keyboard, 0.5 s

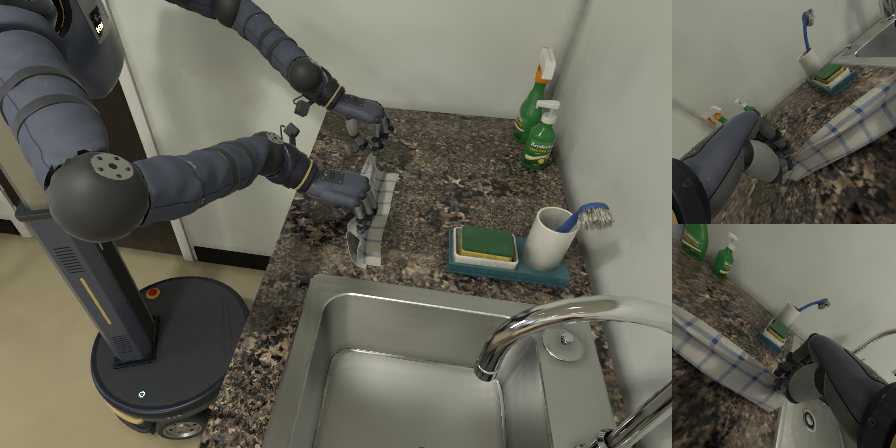R 48 580 609, 34 94 -3, 94 -34 -9, 0, tips 15 37 124, 22 49 125, 3 48 124, -12 47 122, -27 49 110. L 88 583 835, 33 94 -9, -90 34 25, 0, tips 15 -32 123, 20 -46 124, 4 -45 124, -12 -46 122, -27 -88 110. Base. Camera 1589, 0 70 72, 100 0 0

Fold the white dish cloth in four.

R> a60 f59 w11 L> a60 f58 w11
